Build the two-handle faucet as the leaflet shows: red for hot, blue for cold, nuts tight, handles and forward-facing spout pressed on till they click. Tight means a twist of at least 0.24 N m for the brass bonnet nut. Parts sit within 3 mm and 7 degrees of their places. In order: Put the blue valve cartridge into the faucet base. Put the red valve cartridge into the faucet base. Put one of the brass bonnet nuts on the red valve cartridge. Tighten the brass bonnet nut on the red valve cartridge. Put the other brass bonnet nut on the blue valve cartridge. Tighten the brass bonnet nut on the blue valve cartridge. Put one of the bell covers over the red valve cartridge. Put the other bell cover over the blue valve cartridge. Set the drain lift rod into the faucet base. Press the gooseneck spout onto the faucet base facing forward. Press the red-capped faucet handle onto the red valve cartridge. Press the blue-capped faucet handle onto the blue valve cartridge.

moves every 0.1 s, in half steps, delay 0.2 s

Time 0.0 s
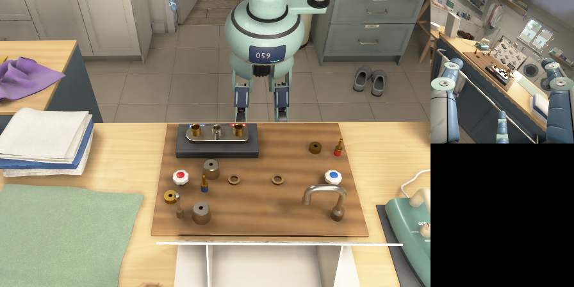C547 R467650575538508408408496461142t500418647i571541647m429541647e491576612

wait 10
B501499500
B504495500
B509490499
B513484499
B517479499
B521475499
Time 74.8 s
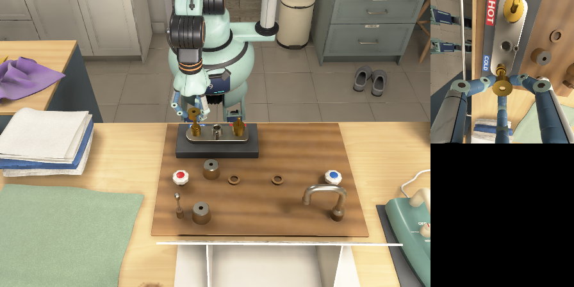C547 R479682454500600499466499406029t500478646i519511646m480512646e485568524

hold
hold
R497516500
R496532498
R497530500
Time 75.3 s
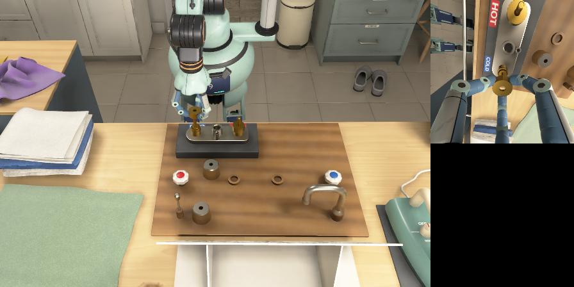C547 R479683454500600499466499406029t500478646i519511646m480512646e485568523

R499520498
R500516500
R500518500
R501522502
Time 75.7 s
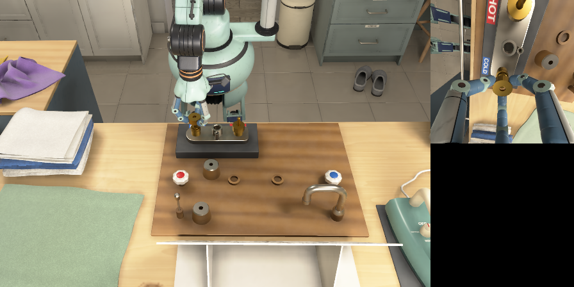C547 R478689454500600500466499406029t500478646i519511646m480512646e485570520

R501524502
R500520500
R500514500m521489489
R500510500
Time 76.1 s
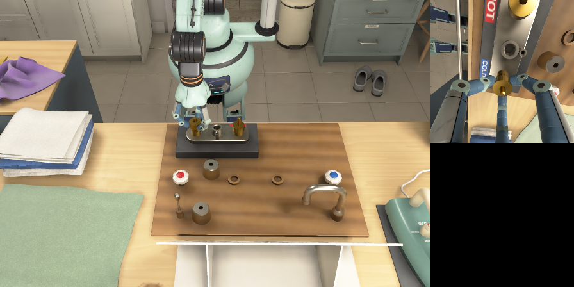C547 R478694454500600500466500406029t500478646i519511646m480512646e484571517

R500510500
hold
hold
hold
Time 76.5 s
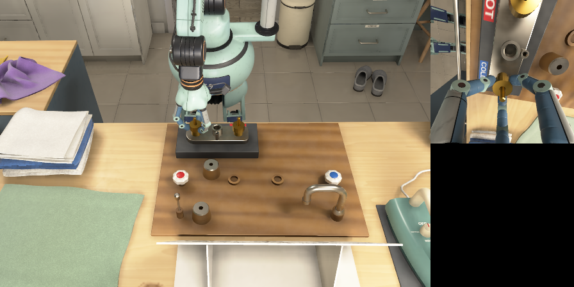C547 R478695454500600499466499406029t500478646i520511646m480512646e484572516

R500502500500542500500
R499502498500586500500
R500502497500602500500i479490489
R500502497500602503500
R500502497500602503500
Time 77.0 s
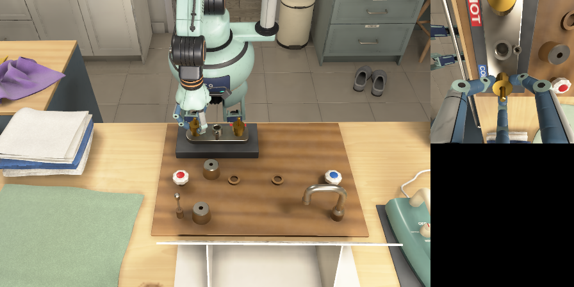C547 R478695454500600500431500427029t500478646i520511646m480512646e484572516

R500502497500604500500
R500502497500604500500
R499502496498604501500
R499502496498602501500
